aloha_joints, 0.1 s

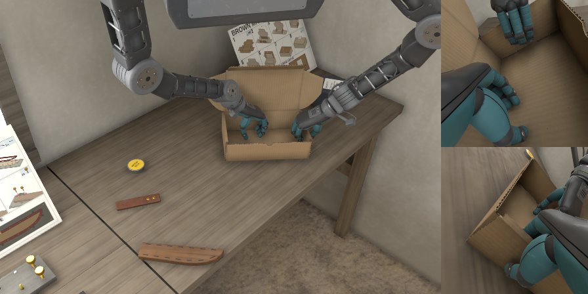R joints -31 50 -34 88 -65 18 47, 154 -292 29, 23 -3 -97, 16 99 1, 5, tips 16 37 122, 21 56 124, 5 58 123, -12 57 122. L joints 3 2 -62 63 30 -30 -40, 223 -130 17, 1 0 -100, -15 99 0, 36, tips 15 -23 124, 21 -72 125, 4 -75 125, -12 -76 121. Torso joints 652. Base. Camera -913 239 966, 74 -17 -65, -21 -98 1
[0.054, 0.041, -1.088, 1.100, 0.522, -0.516, -0.700, 0.37, 0.015, -0.023, 0.124, 0.021, -0.072, 0.125, 0.004, -0.075, 0.125, -0.012, -0.076, 0.121, -0.533, 0.874, -0.597, 1.541, -1.137, 0.316, 0.822, 0.05, 0.016, 0.037, 0.122, 0.021, 0.056, 0.124, 0.005, 0.058, 0.123, -0.012, 0.057, 0.122, 0.652, 0.000, 0.000, 0.000]

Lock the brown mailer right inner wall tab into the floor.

[0.056, 0.045, -1.091, 1.085, 0.534, -0.500, -0.711, 0.41, 0.015, -0.020, 0.124, 0.021, -0.074, 0.125, 0.004, -0.075, 0.125, -0.013, -0.076, 0.121, -0.684, 0.685, -0.351, 1.509, -1.052, 0.371, 0.428, 0.00, 0.017, 0.054, 0.116, 0.020, 0.046, 0.120, 0.005, 0.056, 0.123, -0.012, 0.055, 0.121, 0.651, 0.000, 0.000, 0.000]
